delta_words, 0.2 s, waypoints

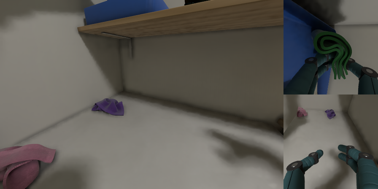R 352 92 119, -65 59 48, 52 -12 85, 36, tips 0 -27 145, 12 25 146, -12 26 146. L -115 -207 666, 25 51 82, 15 -86 48, 8, tips 0 31 145, 12 5 144, -12 6 144. Base. Head 26 24. Camera 1072, 0 41 91, 100 0 0

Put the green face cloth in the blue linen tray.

R left 1 open 1t500500500i500499500m500500500 L left 1 down 7 near 5 tipnear 2 close 8t500496499i500503499m500502499 B499500500
